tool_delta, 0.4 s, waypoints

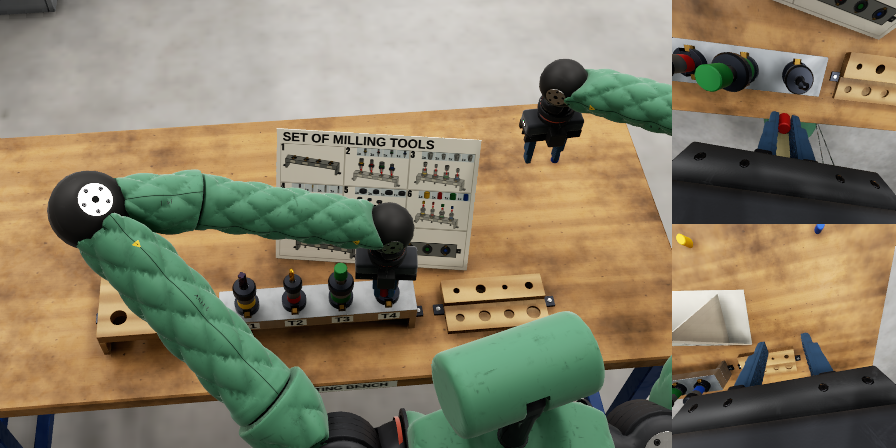R 416 1374 1132, 0 100 0, 99 0 13, 47. L 89 1439 852, 1 100 0, 100 -1 -3, 15. Base. Camera 2426, 0 82 57, 100 0 0

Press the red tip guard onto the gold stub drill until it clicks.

R500498500500500500500 L524349435501500500485 B500500500
